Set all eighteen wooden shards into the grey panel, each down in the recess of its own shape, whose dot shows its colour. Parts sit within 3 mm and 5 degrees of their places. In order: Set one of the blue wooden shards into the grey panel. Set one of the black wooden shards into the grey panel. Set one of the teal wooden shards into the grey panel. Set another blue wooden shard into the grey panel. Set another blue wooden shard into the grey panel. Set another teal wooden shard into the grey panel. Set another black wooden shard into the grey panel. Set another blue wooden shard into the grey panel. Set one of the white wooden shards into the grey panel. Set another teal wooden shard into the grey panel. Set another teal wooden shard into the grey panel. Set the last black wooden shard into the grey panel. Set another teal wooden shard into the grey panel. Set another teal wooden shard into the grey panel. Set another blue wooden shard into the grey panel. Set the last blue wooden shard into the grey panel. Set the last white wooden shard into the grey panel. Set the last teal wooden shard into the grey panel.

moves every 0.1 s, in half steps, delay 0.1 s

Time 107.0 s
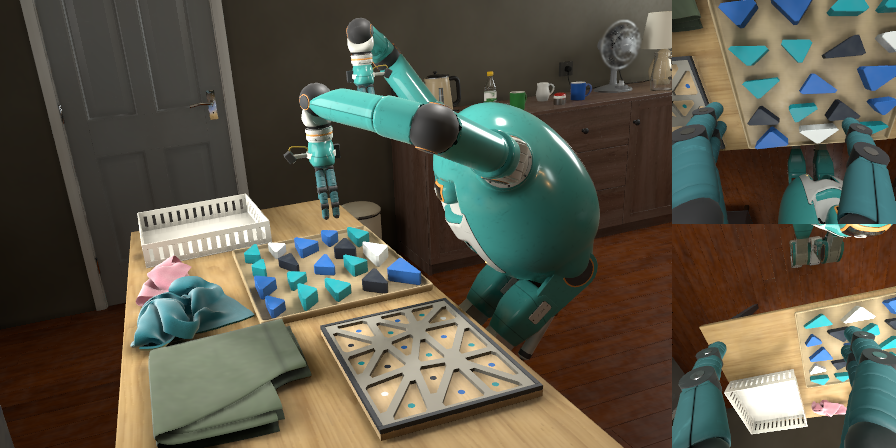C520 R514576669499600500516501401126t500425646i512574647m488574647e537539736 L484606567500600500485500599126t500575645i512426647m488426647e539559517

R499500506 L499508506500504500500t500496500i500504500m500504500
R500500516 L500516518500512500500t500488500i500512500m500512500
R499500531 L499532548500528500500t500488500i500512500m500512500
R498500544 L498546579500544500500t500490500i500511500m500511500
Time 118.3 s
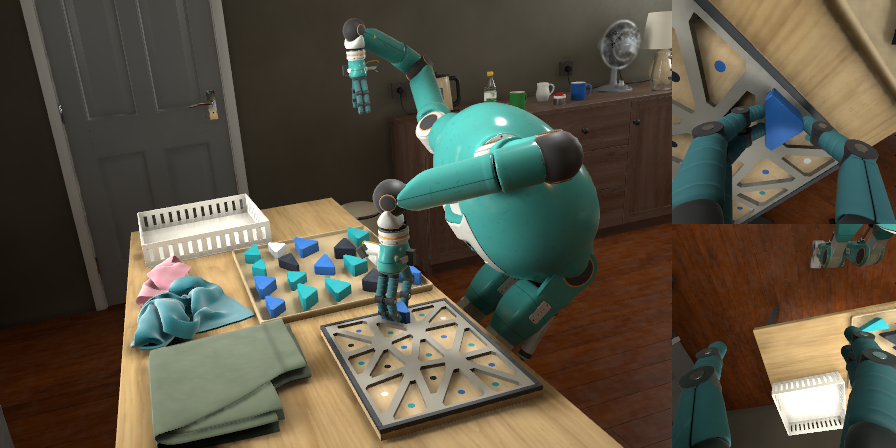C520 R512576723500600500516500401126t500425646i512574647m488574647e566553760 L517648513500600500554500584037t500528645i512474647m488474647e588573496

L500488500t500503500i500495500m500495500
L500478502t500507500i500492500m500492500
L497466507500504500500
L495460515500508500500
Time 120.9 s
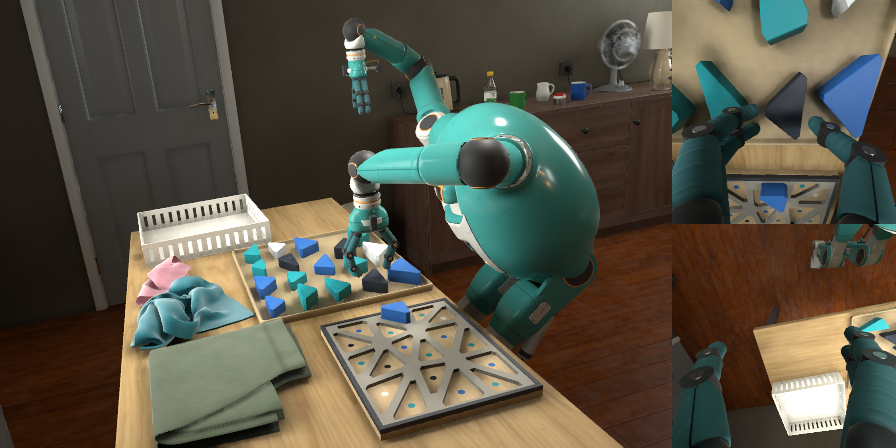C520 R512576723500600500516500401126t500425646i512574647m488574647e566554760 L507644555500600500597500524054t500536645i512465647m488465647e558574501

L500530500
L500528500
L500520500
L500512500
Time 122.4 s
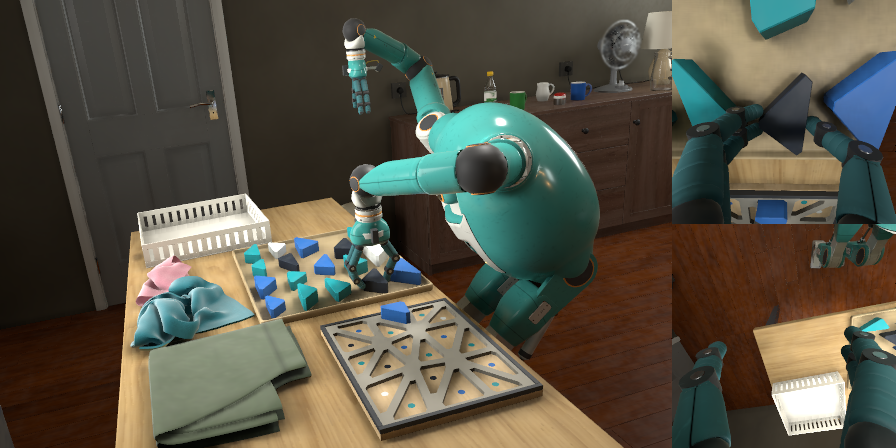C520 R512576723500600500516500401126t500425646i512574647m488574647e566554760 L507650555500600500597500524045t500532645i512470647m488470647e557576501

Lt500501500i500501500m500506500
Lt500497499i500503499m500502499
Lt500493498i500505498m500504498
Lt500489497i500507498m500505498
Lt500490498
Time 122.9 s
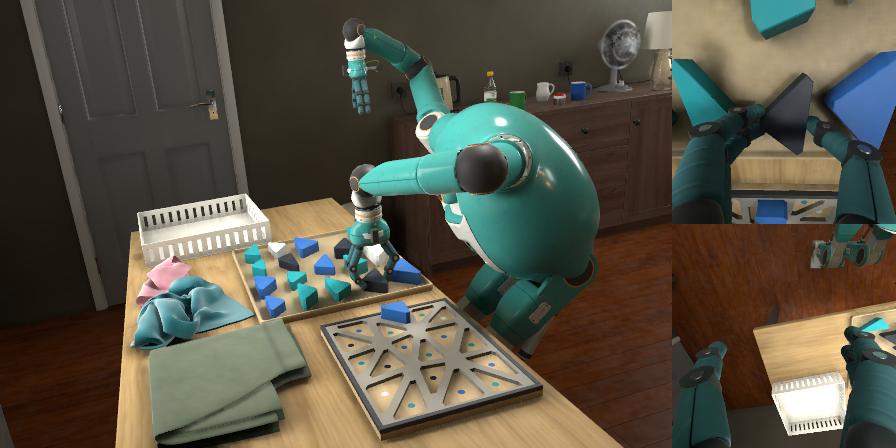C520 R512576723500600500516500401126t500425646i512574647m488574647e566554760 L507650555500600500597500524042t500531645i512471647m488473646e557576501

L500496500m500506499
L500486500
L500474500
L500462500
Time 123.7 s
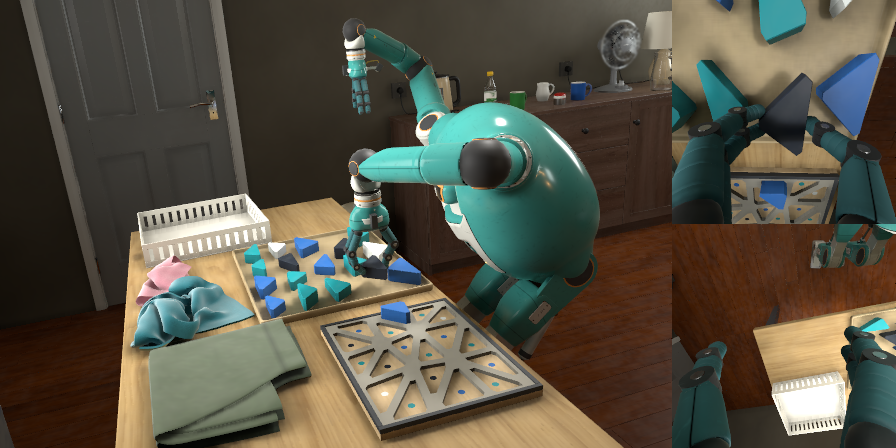C520 R512576723500600500516500401126t500425646i512574647m488574647e566554760 L507640556500600500597500524041t500530645i512471647m488473646e558573501

L500498500
L500500500
hold
L500498498500498500500
L501492494500494500500
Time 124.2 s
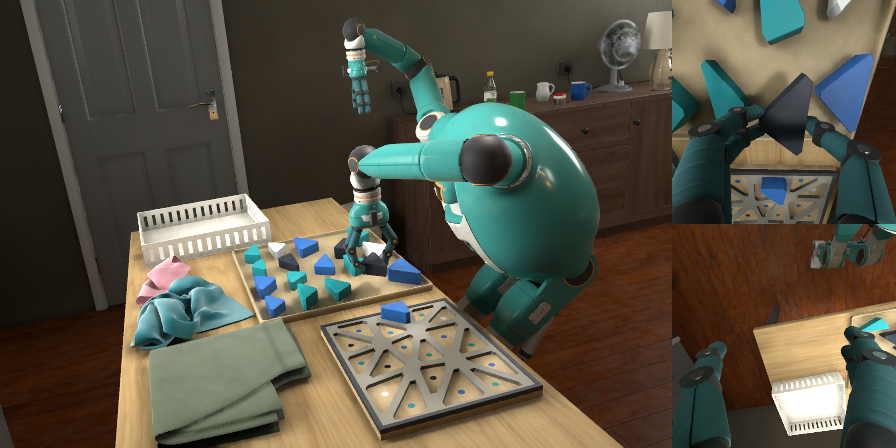C520 R512576723500600500516500401126t500425646i512574647m488574647e566554760 L507640555500600500597500524041t500530645i512471647m488473646e558573501

L501490479500482500500
L500492459500466500500
L502496438500448500500
L502498423500434500500
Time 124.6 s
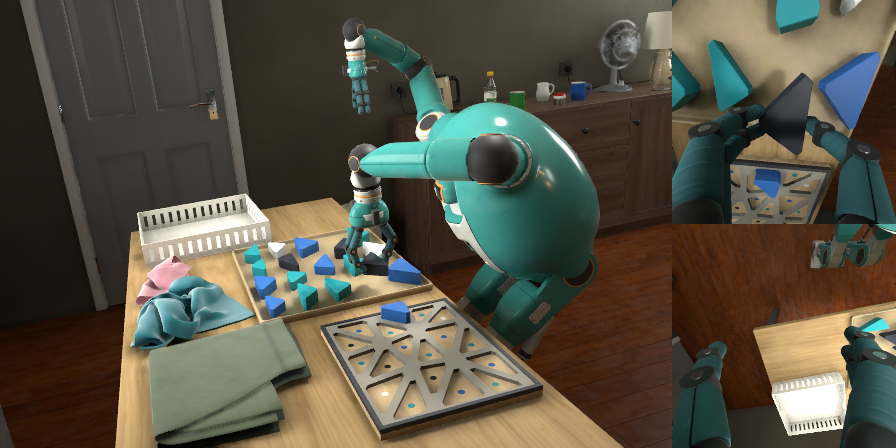C520 R512576723500600500516500401126t500425646i512574647m488574647e566554760 L507638549500600500590500543041t500530645i512471647m488473646e565572499

L502500415500426500500
L502500413500426500500
L501498411498424500500
L501500411498424500500
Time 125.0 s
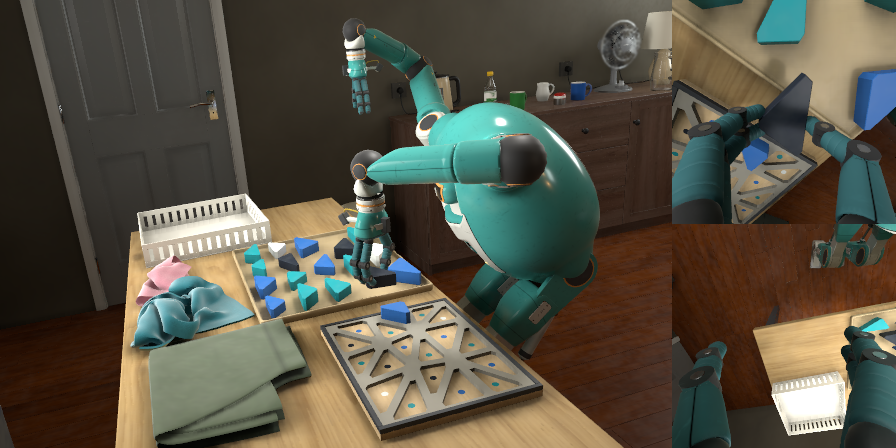C520 R512576723500600500516500401126t500425646i512574647m488574647e566554760 L508638530500600501553499585041t500530645i512471647m488473646e576573497

L501500411500424500500
L503500411500424500500
L501500411498424500500
L501500411498424500500
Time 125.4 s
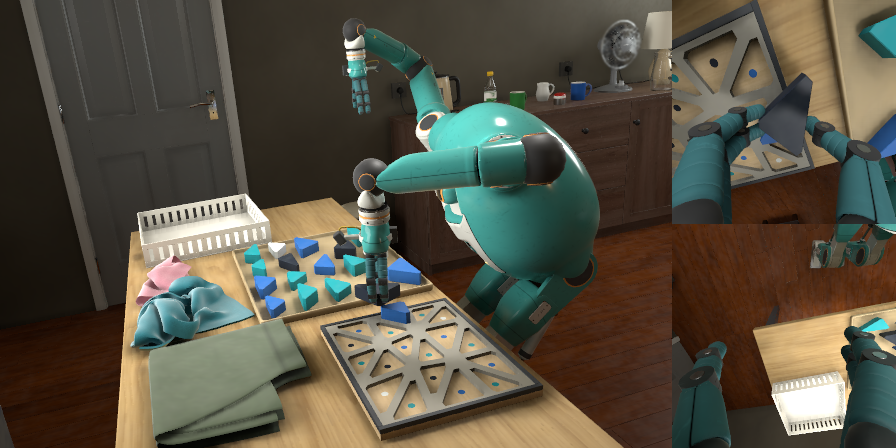C520 R512576723500600500516500401126t500425646i512574647m488574647e566554760 L508638510500600501497499600041t500530645i512471647m488473646e582573496

L502498413500424500500
L501498411500424500500
L502500413498424500500
L502504413498426500500
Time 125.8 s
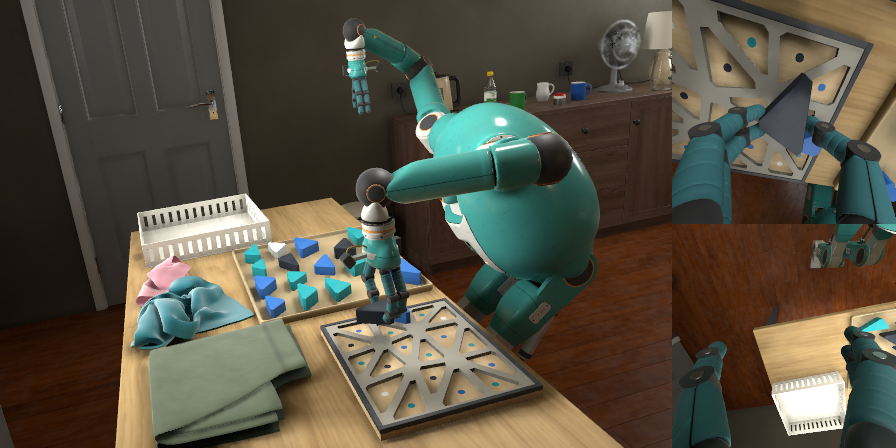C520 R512576723500600500516500401126t500425646i512574647m488574647e566554760 L509638491500600501442499581041t500530645i512471647m488473646e583573496

L503508419498432500500
L502514432498442500500
L501520452498458500500
L500522475498476500500
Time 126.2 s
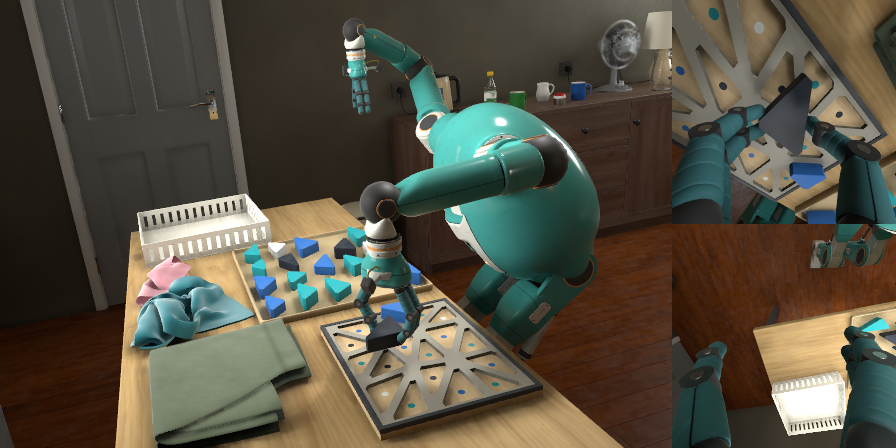C520 R512575723500600500516500401126t500425646i512574647m488574647e566554760 L509641474500600500410500545041t500530645i512471647m488473646e580575496

L502516489500490500500
L499510496500498500500
hold
hold
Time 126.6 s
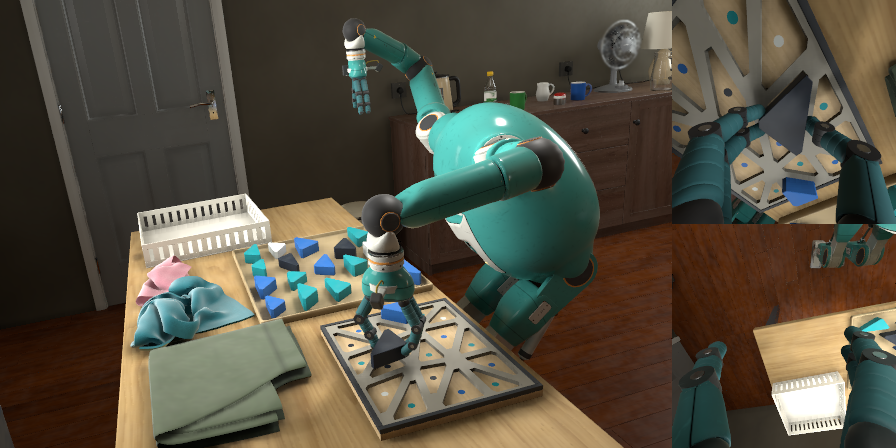C520 R512576723500600500516500401126t500425646i512574647m488574647e566554760 L509644472500600500407500538041t500530645i512471647m488473646e579575496

hold
hold
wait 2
L500504500
L498508500
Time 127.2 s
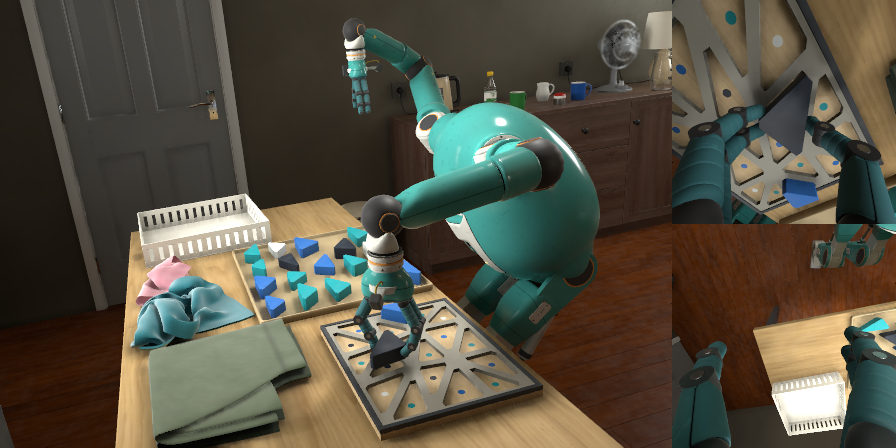C520 R512576723500600500516500401126t500425646i512574647m488574647e566554760 L509644472500600500408500538041t500530645i512471647m488473646e579575496

L496512501
L496512501
L498512500
L500512500
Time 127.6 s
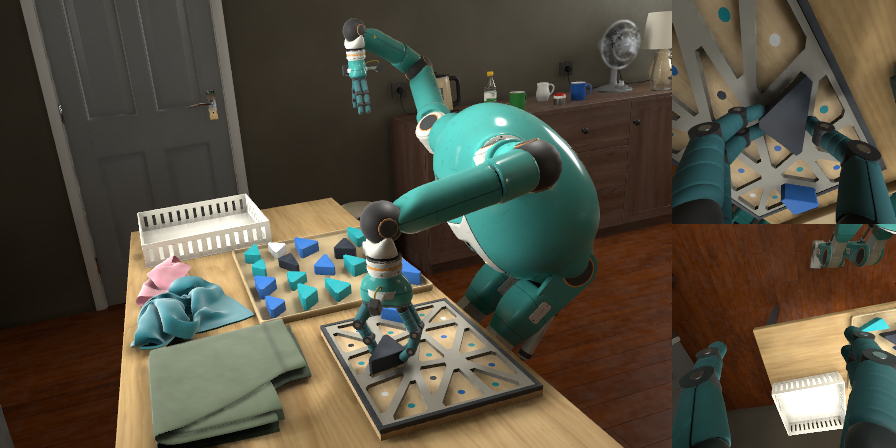C520 R512576723500600500516500401126t500425646i512574647m488574647e566554760 L508647472500600500408500538041t500530645i512471647m488473646e579576496

L500510500
L500510500
L500508500
hold
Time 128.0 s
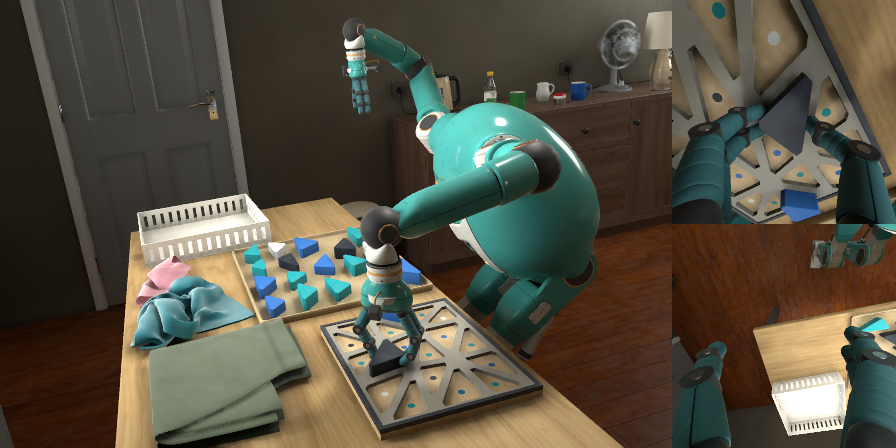C520 R512576723500600500516500401126t500425646i512574647m488574647e566554760 L508649472500600500408500538041t500530645i512471647m488473646e578576496

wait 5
Lt500495499i500504499m500503499
Lt500499500i500501500m500501500
L500498500t500502500i500498500m500498500
L500496500t500503500i500497500m500497500
L500488500t500504500i500496500m500496500
L500478502t500508500i500492500m500490500
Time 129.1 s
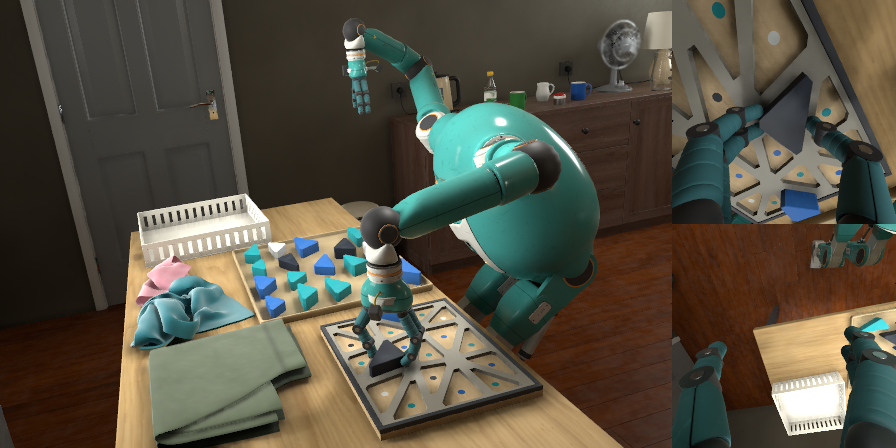C520 R512576723500600500516500401126t500425646i512574647m488574647e566554760 L508648472500600500408500538046t500533645i512469647m488470647e578576496

L496464509500496500500t500511500i500489500m500487500
L489458521500488500500
L476470547500474500500
L464488572500462500500
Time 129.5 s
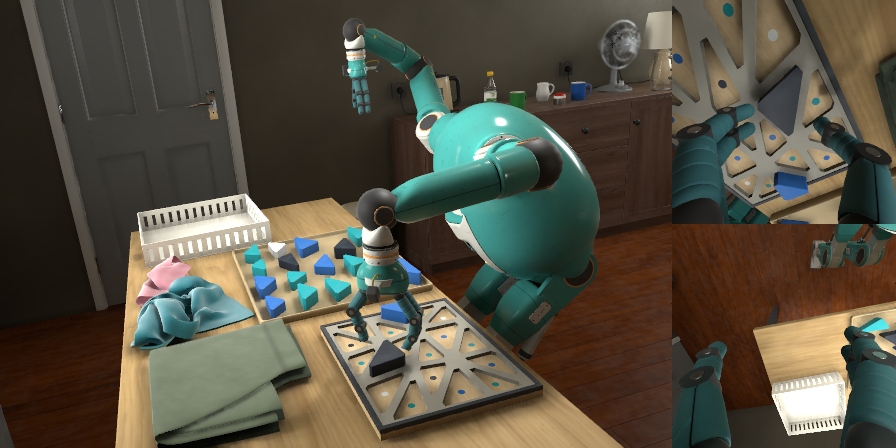C520 R512575723500600500516500401126t500425646i512574647m488574647e566554760 L507641476500600500405500531067t500543645i512459647m488458647e579575496

L452498594500452500500
L445500608502444500500i500499500
L443500614502440500500
L443500614500440500500e440500514
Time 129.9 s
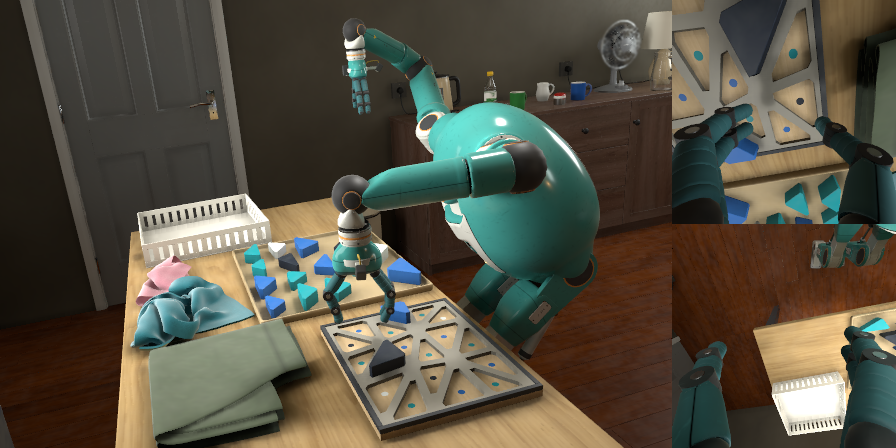C520 R512576723500600500516500401126t500425646i512574647m488574647e566554760 L495640500500600500401500488069t500544645i512457647m488457647e569577497

L443500614500440502500e432502518
L442500612502440501500e429504523
L445504614502438500500e423508529
L444500612500440500500e420508535
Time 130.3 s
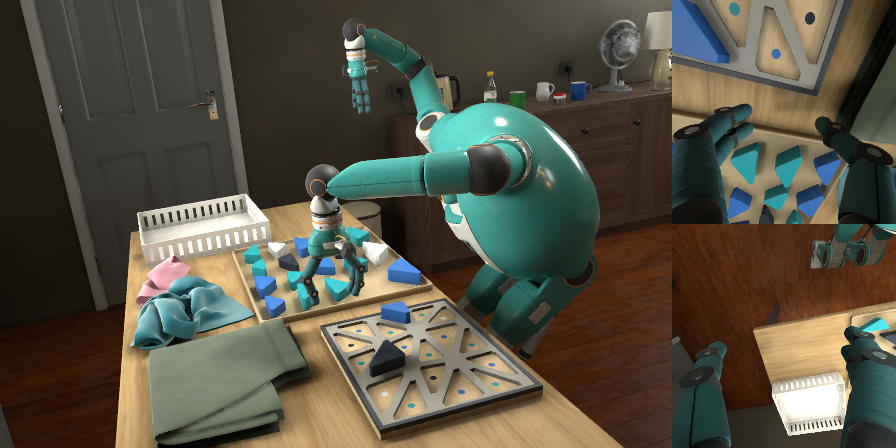C520 R512575723500600500516500401126t500425646i512574647m488574647e566554760 L482640525500600500416500445070t500544645i512457647m488457647e553577502

L444500612500440500500e416506545
L443500614502438500500e416504553
L444500612502440501500e421502558
L448502609500442502500
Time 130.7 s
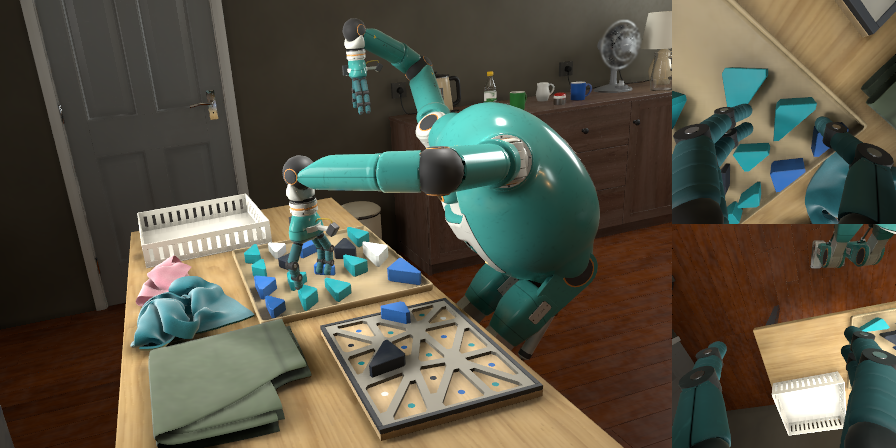C520 R512576723500600500516500401126t500425646i512574647m488574647e566553760 L470640550500600500449500414070t500544645i512457647m488457647e535578513

L453504596500450500500
L462506575500460500500
L477506549500474502500
L489506523500488502500
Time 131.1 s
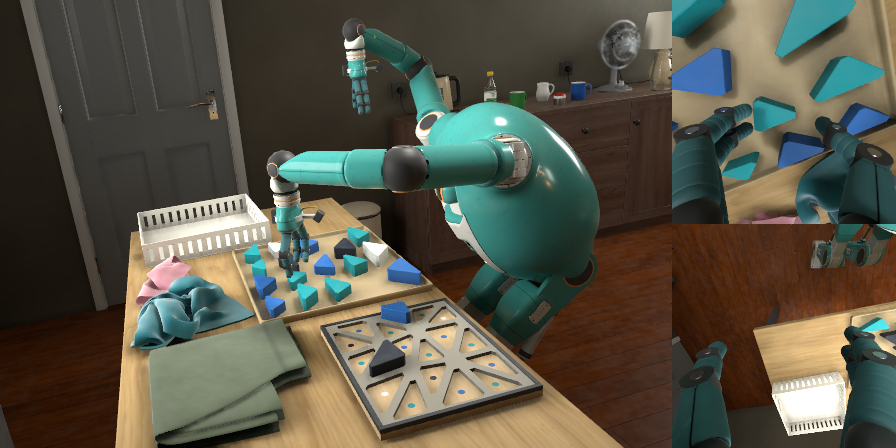C520 R512576723500600500516500401126t500425646i512574647m488574647e566553760 L462641566501600499476500403070t500544645i512457647m488457647e524579524

L496504507
hold
hold
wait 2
L500500500500498500500
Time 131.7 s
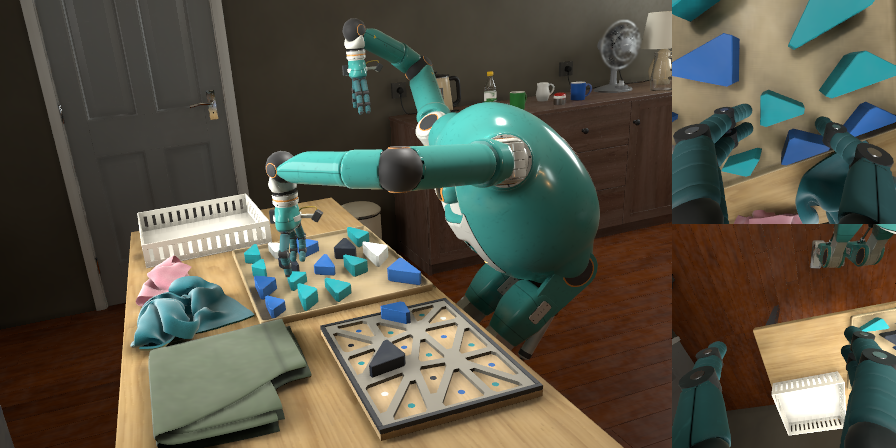C520 R512576723500600500516500401126t500425646i512574647m488574647e566553760 L461642568500600500479500402070t500544645i512457647m488457647e522580526

hold
hold
L500504500
L500510502502500500500
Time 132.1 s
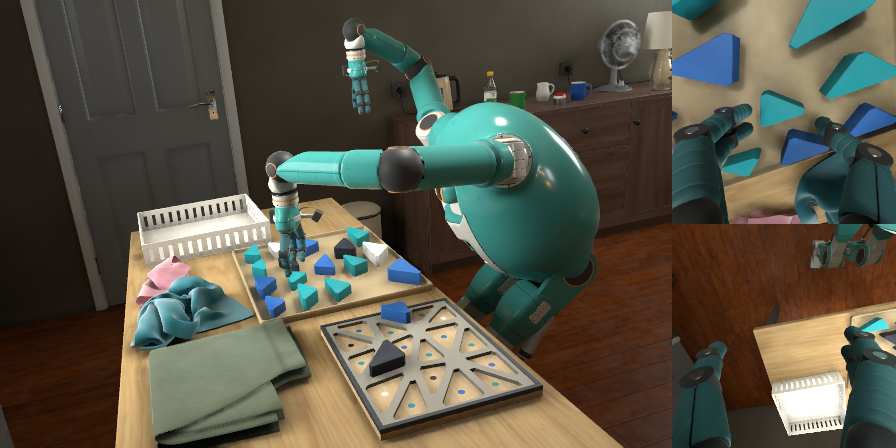C520 R512576723500600500516500401126t500425646i512574647m488574647e566553760 L461642568500600500480500402070t500544645i512457647m488457647e522580526

L503516503
L503520503
L500526502
L500528500
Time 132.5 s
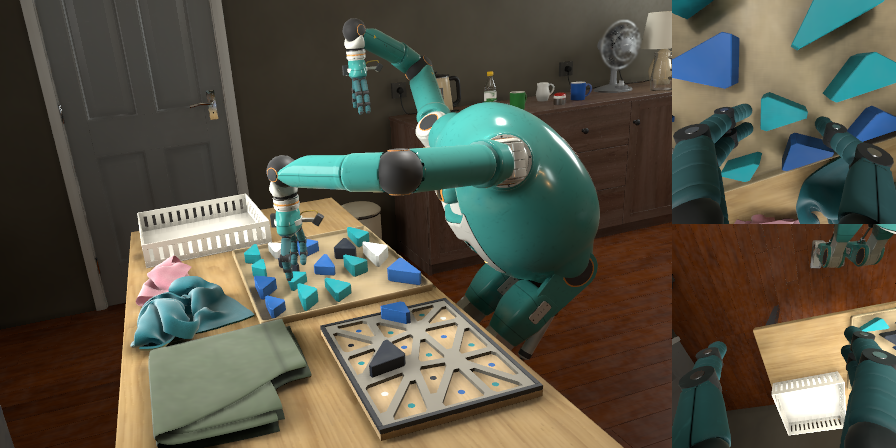C520 R512576723500600500516500401126t500425646i512574647m488574647e566553760 L461645569500600500480501402070t500544645i512457647m488457647e522582525

L500524500
L500516500
L500510500
L500506498
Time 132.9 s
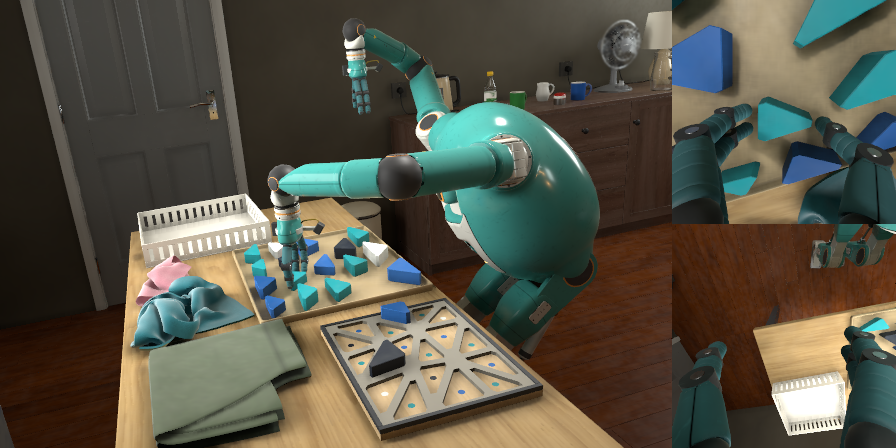C520 R512576723500600500516500401126t500425646i512574647m488574647e566553760 L461650569500600501480501402070t500544645i512457647m488457647e522584525

hold
hold
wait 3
Lt500495500i500505500m500505500
hold
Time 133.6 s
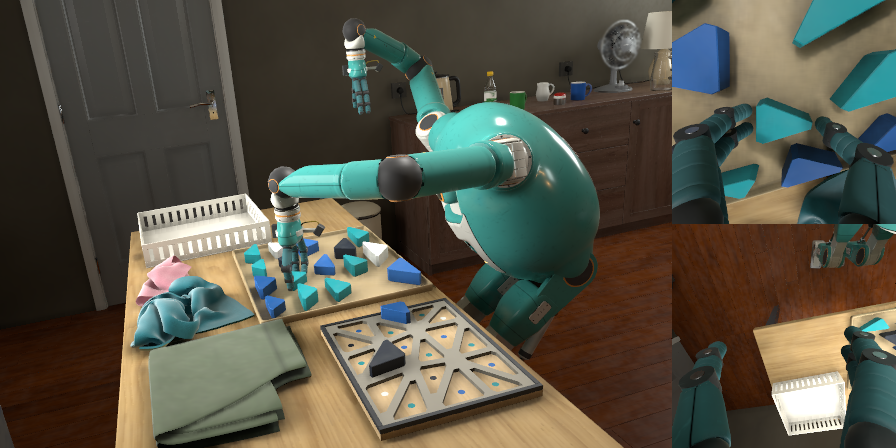C520 R512576723500600500516500401126t500425646i512574647m488574647e566553760 L461651569500600501480501402068t500543645i512458647m488458647e522584525

Lt500495500i500505500m500505500
Lt500495500i500505500m500505500
Lt500495500i500505500m500505500
Lt500500501i500505500m500501500
Lt500498500i500501500m500501500
Lt500494499i500503499m500504499
Lt500490498i500505499m500506499
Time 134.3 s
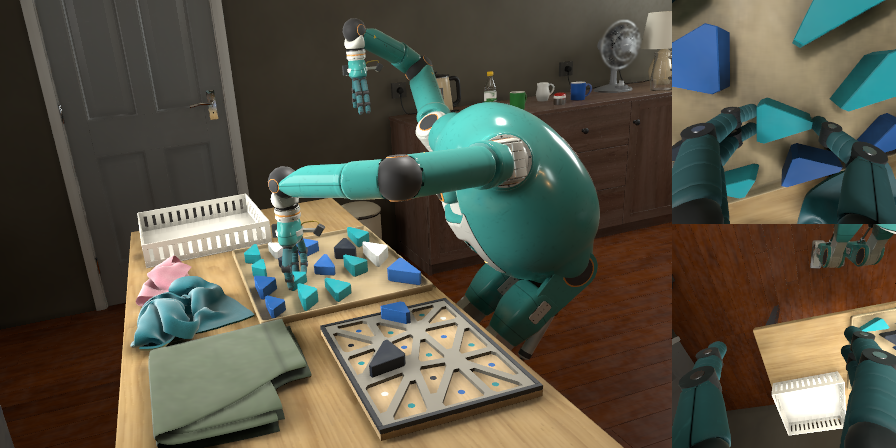C520 R512576723500600500516500401126t500425646i512574647m488574647e566553760 L461650569500600501480501402058t500539646i512464647m488463647e522584525

Lt500490498i500506499m500507499
L500494500t500490498i500507499m500508499
L500486500
L500474500
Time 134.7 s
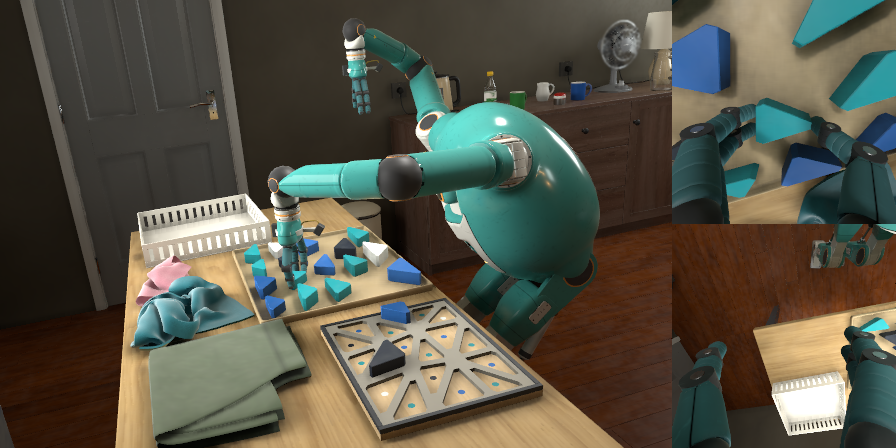C520 R512576723500600500516500401126t500425646i512574647m488574647e566553760 L461649569500600500480501402056t500537645i512464646m488463646e522583525

L500462502t500491499
L500458502
L500464500
L500478500
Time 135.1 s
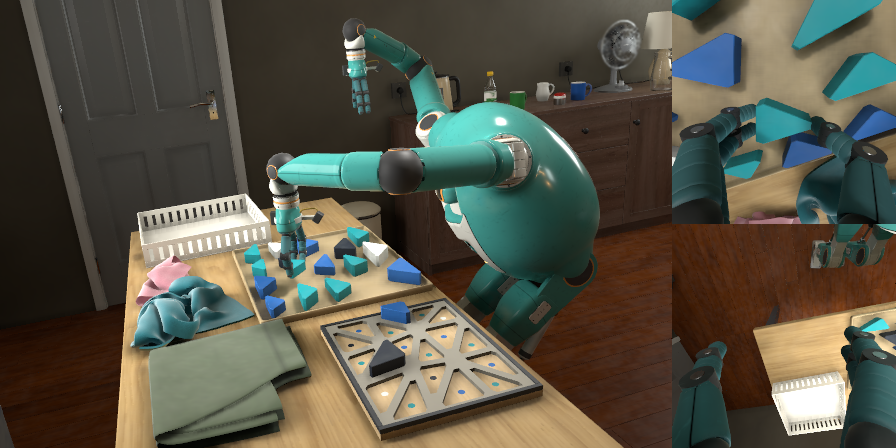C520 R512576723500600500516500401126t500425646i512574647m488574647e566553760 L461641569500600501480501402056t500537645i512464646m488463646e523580525

hold
hold
hold
L503496495500504500500
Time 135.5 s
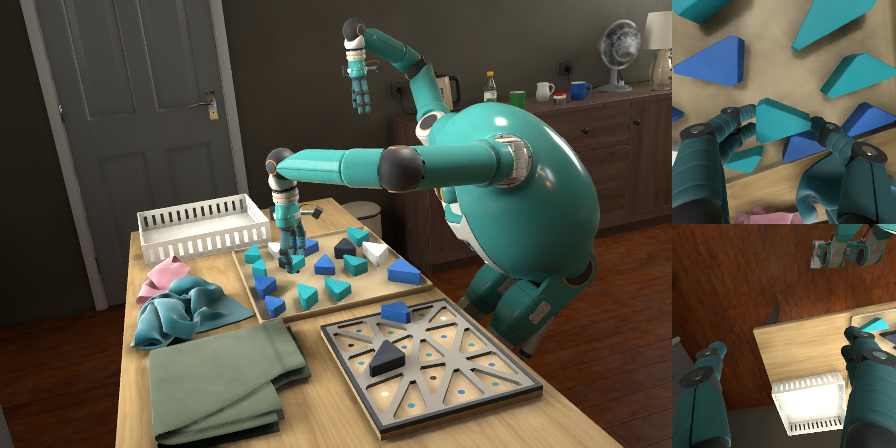C520 R512576723500600500516500401126t500425646i512574647m488574647e566553760 L461640569500600501480501402056t500537645i512464646m488463646e523580526

L508490490500510500500
L518490473500526500500
L531492456500544500500e534490463
L543496440500560500500e552490449
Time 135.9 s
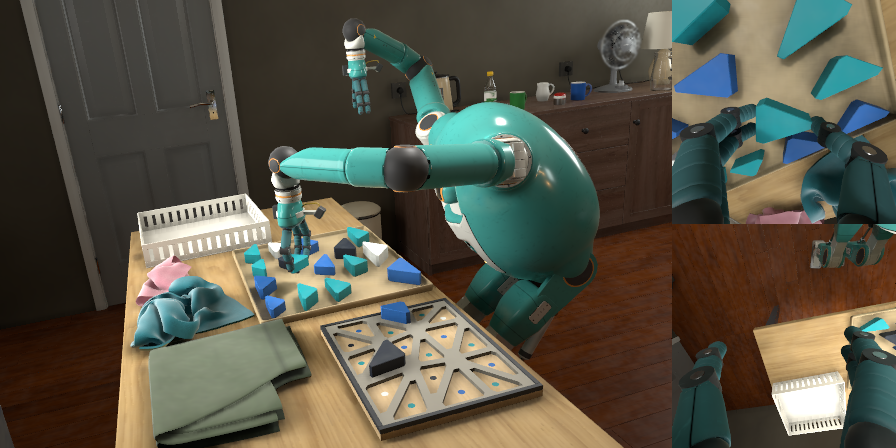C520 R512576723500600500516500401126t500425646i512574647m488574647e566554760 L465638563500600500461500408056t500537645i512464646m488463646e527578521

L553498430500570500500
L556500423500576500500
L556500423500578498500
L556500423498580499500
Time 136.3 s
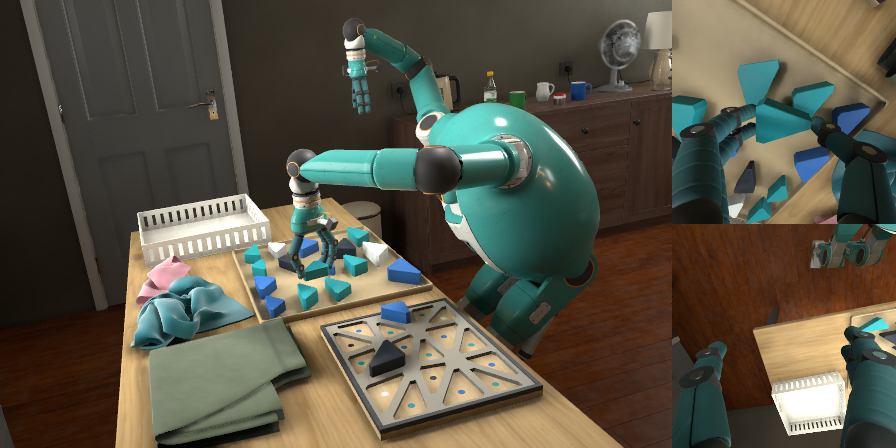C520 R512575723500600500516500401126t500425646i512574647m488574647e566554760 L477638547500600500418500443056t500537645i512464646m488463646e542578508

L556500425500580500500
L554500425500578500500
L556500423500578500500
L556500423500578498500
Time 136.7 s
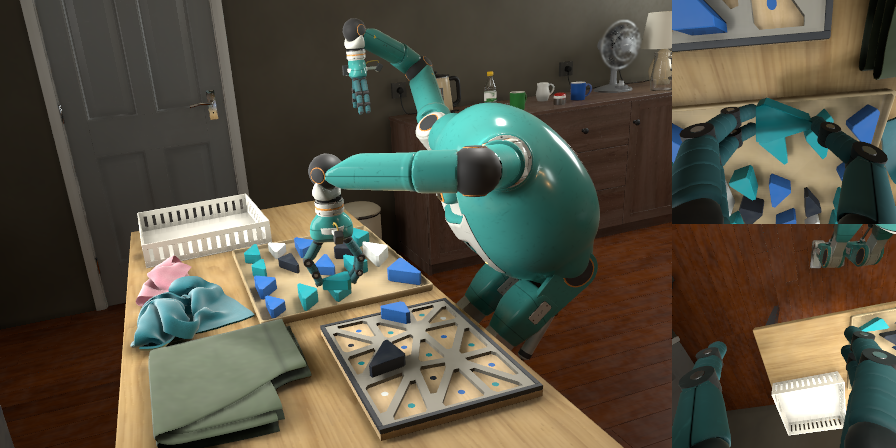C520 R512576723500600500516500401126t500425646i512574647m488574647e566554760 L489638530500600501400500500056t500537645i512464646m488463646e558577500

L556500423498578499500
L556500423498578500500
L556500425500578500500
L551502430500574498500
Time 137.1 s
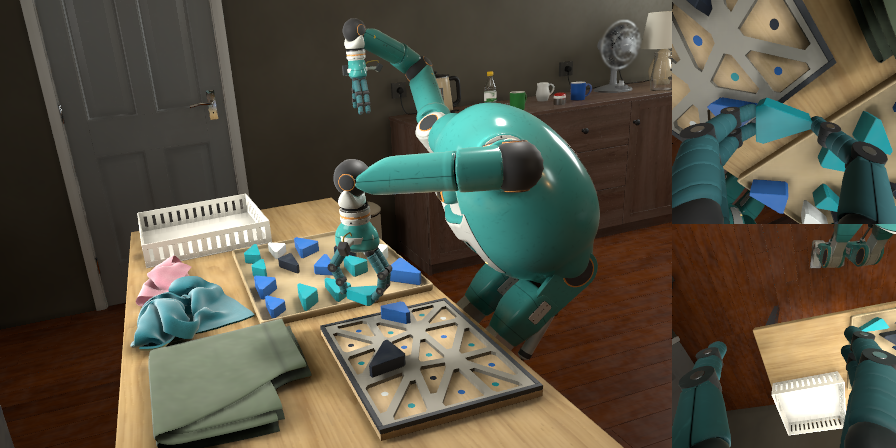C520 R512575723500600500516500401126t500425646i512574647m488574647e566554760 L502638513500600500417500556056t500537645i512464646m488463646e575575496

L545504438500566498500
L534510453500548500500
L522518470500530500500
L509522486498516500500
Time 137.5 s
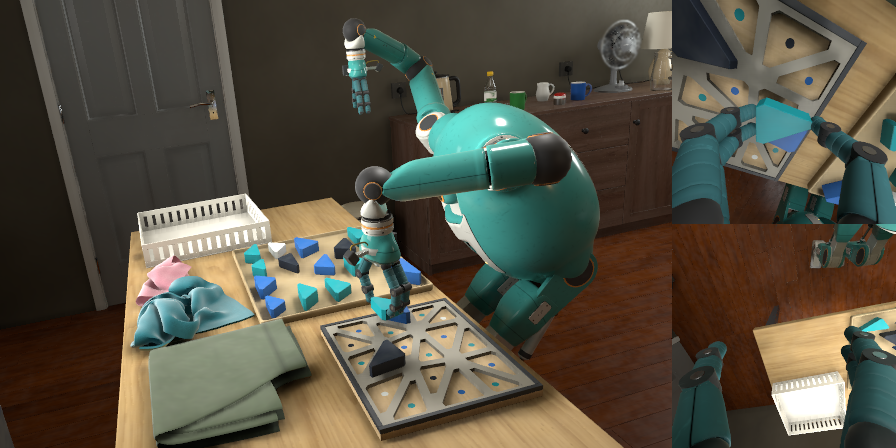C520 R512575723500600500516500401126t500425646i512574647m488574647e566554760 L510640503500600500443500582056t500537645i512464646m488463646e584573496

L503522495
L500514500
L498506500500500500500
L500504500
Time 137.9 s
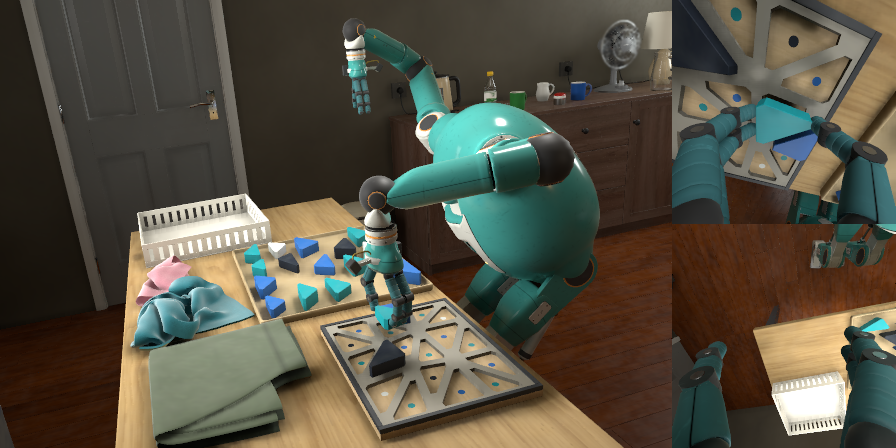C520 R512576723500600500516500401126t500425646i512574647m488574647e566554760 L510644502500600500445500584056t500537645i512464646m488463646e584573496

hold
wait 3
L500502500
L500506500
L500510502501500498500
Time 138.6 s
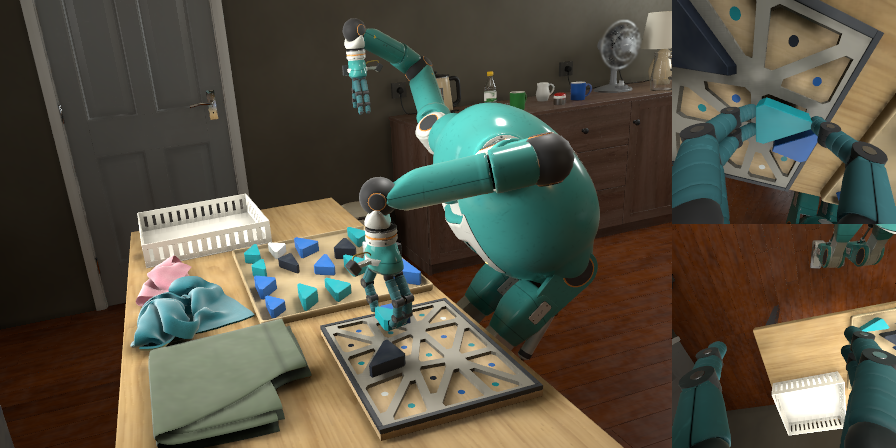C520 R512576723500600500516500401126t500425646i512574647m488574647e566554760 L510644502500600500445500584056t500537645i512464646m488463646e584573496

L500512502
L500512500
L500512500
L500510500
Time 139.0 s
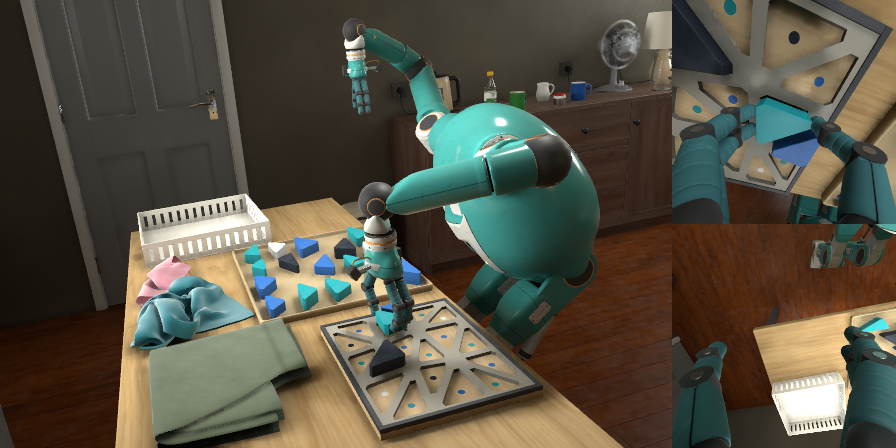C520 R512576723500600500516500401126t500425646i512574647m488574647e566554760 L510647502501600500445500584056t500537645i512464646m488463646e583574496

L500510500
L500508500
L500504500
L500502500
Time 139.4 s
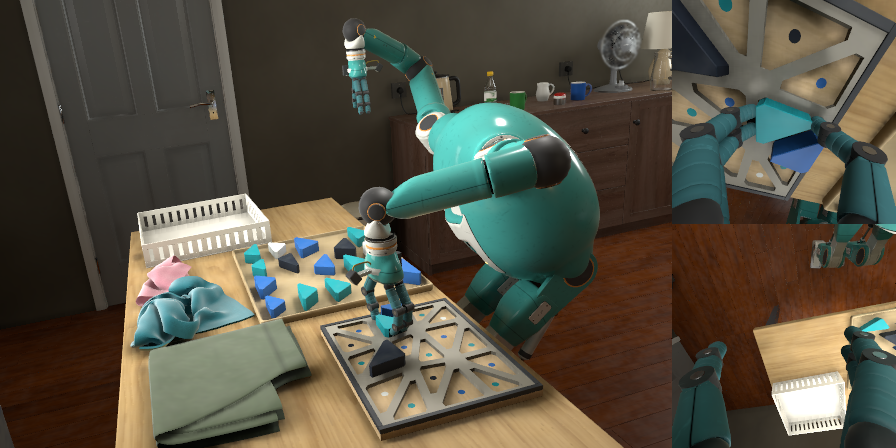C520 R512576723500600500516500401126t500425646i512574647m488574647e566554760 L510649502501600500445500584056t500537645i512464646m488463646e582574496

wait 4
Lt500495500i500504500m500504500
L500498500t500499500i500500501m500500501
L500496500t500501500i500498500m500498500
L500496500t500503500i500497500m500497500
L500488500t500504499i500496499m500496499
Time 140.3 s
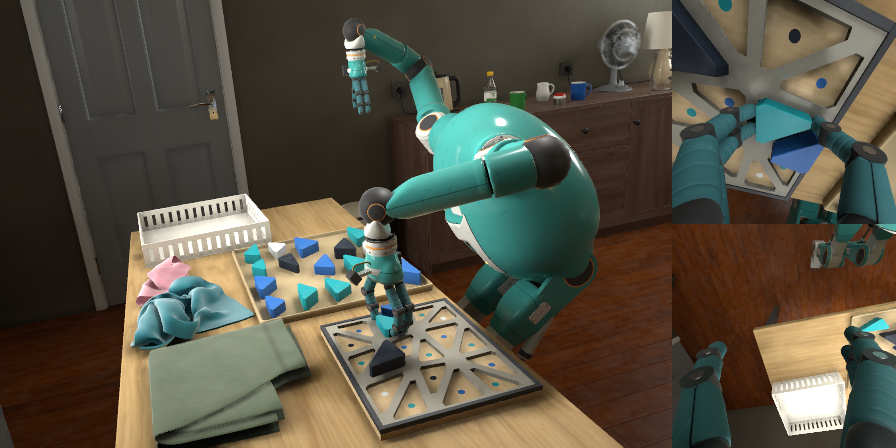C520 R512576723500600500516500401126t500425646i512574647m488574647e566554760 L510649502501600500445500584059t500538646i512463647m488462647e583574496

L500478500t500504500
L497464503500504500500m500498500
L490458509500508500500
L472470527500522500500
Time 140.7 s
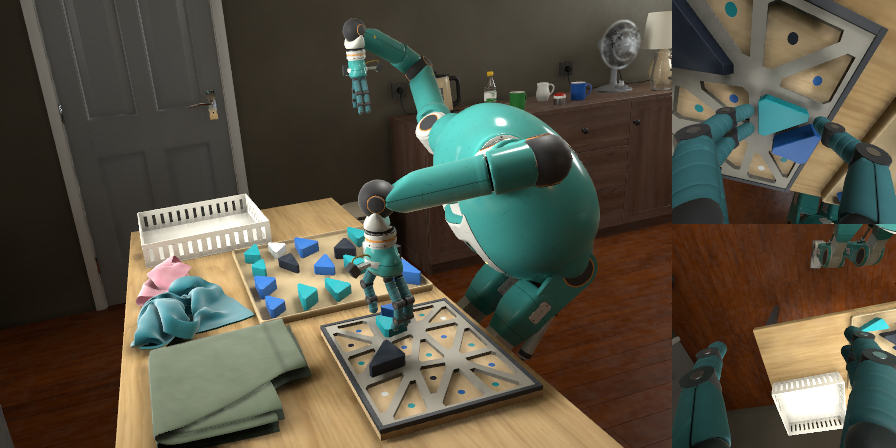C520 R512575723500600500516500401126t500425646i512574647m488574647e566554760 L509643503501600500447500585067t500542645i512459646m488458646e583573496

L450488547500540500500
L429498566500556500500e422510508
L414500580500568500500
L406498590500574500500
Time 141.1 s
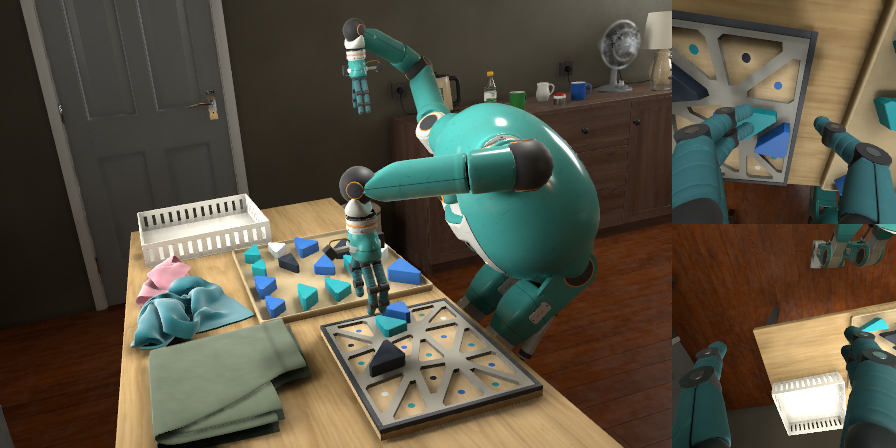C520 R512576723500600500516500401126t500425646i512574647m488574647e566554760 L500640512501600500472500596067t500542646i512459646m488458647e572575497

L408502590500574500500
L408502588500574502500
L408500588500574502500
L406500590500576502500
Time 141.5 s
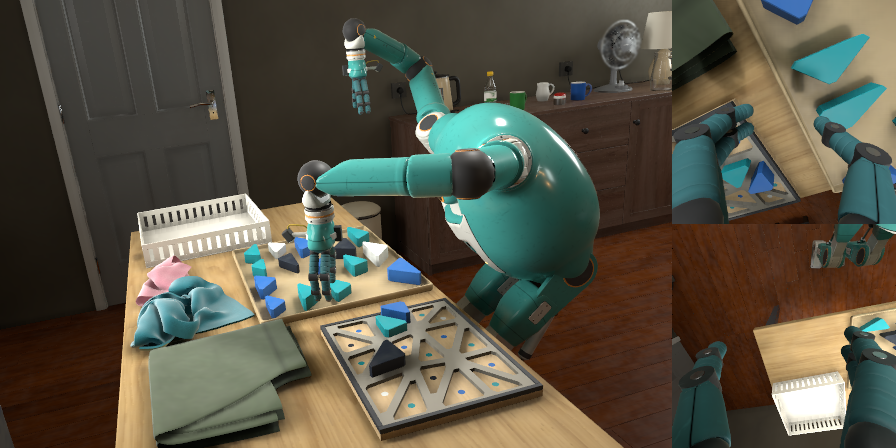C520 R512575723500600500516500401126t500425646i512574647m488574647e566554760 L476640534501600500535499594067t500542646i512459646m488458647e543580507

L406500590500576502500
L410502587499574502500e409510583
L411502585499572502500e417506592
L423506574500564502500
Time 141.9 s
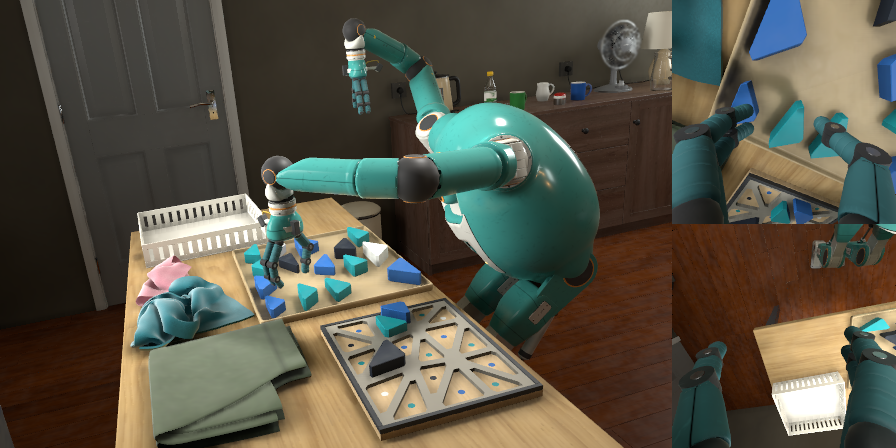C520 R512575723500600501516501401126t500425646i512574647m488574647e566554760 L456640553500600500580500560067t500542646i512459646m488458647e522583525

L438510560500552500500
L459510536500532502500
L479510517500516502500
L493506504
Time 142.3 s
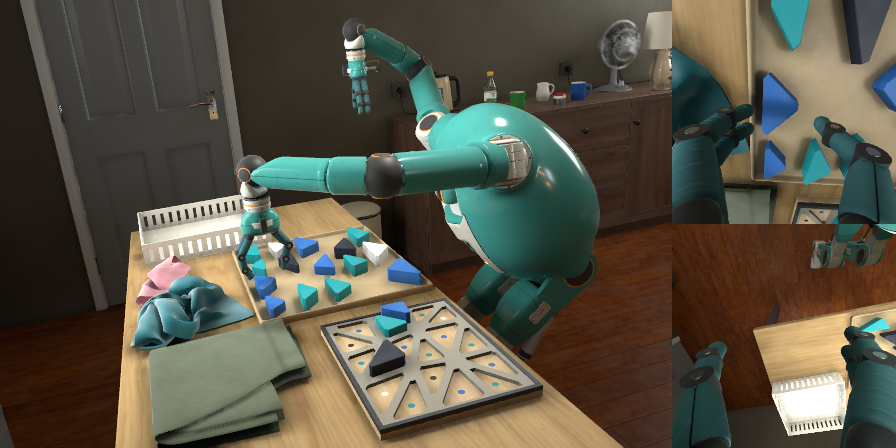C520 R512576723500600500516500401126t500425646i512574647m488574647e566554760 L444642565501600500595499530067t500542646i512459646m488458647e514586538

hold
L500502500
hold
hold
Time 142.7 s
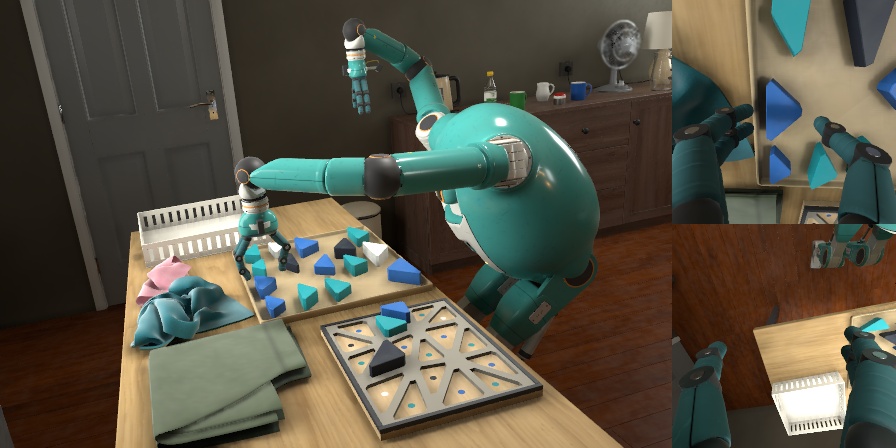C520 R512576723500600500516500401126t500425646i512574647m488574647e566554760 L444643565500600500596500529067t500542646i512459646m488458647e514586538

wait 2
L500502500t500495500i500505500m500505500
L500506502
L500512502498502499500t500495500i500505500m500505500
L500514502t500499500i500500501m500501500
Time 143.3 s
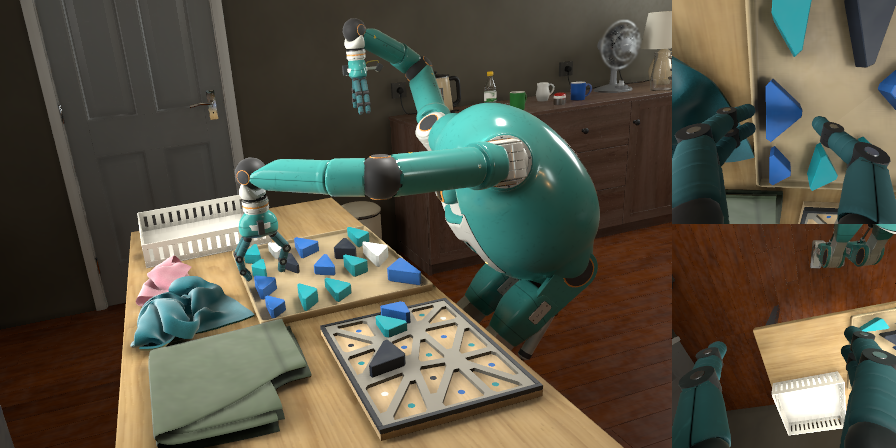C520 R512576723500600500516500401126t500425646i512574647m488574647e566554760 L444643565500600500596500529061t500539646i512462646m488461647e514586538

L500518502t500496500i500503500m500503500
L500522500t500498500i500502500m500503500
L500520500t500497500
L500514500t500499500
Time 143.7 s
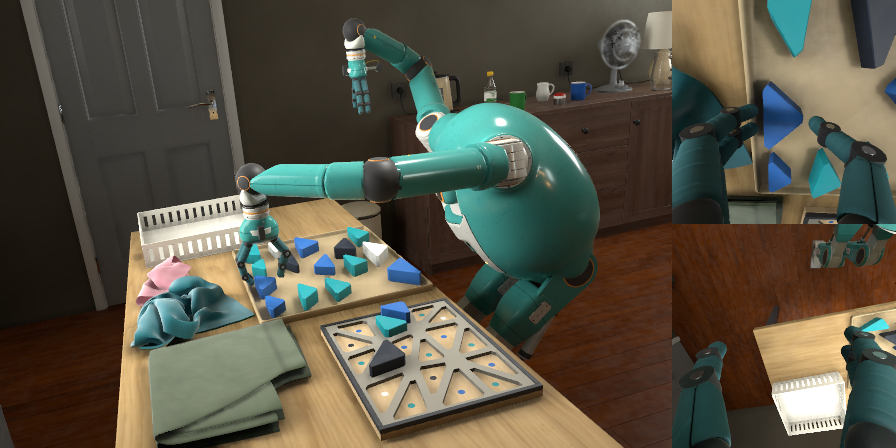C520 R512576723500600500516500401126t500425646i512574647m488574647e566554760 L444647565501600499596499528055t500536646i512464646m488464647e513588539

L500508500
L500504500
L500502500t500501500
hold
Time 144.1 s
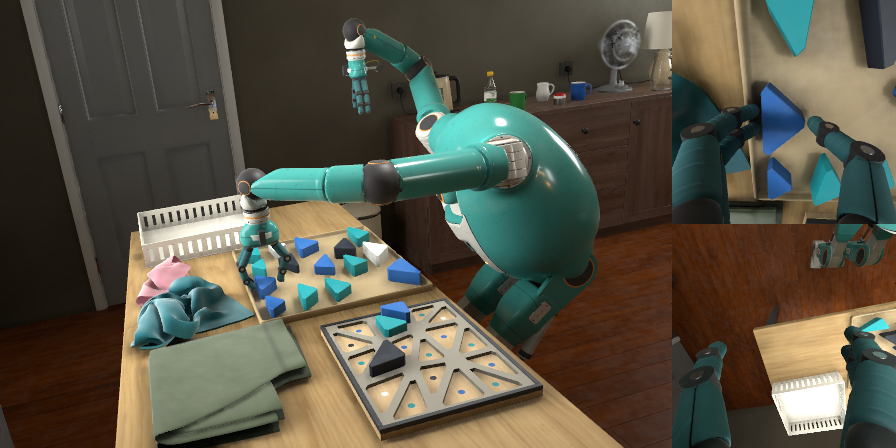C520 R512576723500600500516500401126t500425646i512574647m488574647e566554760 L444649565501600499596499528053t500535646i512465646m488465647e513589538

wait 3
Lt500495500i500505500m500505500
hold
Lt500495500i500505500m500505500
Lt500495500i500505500m500505500
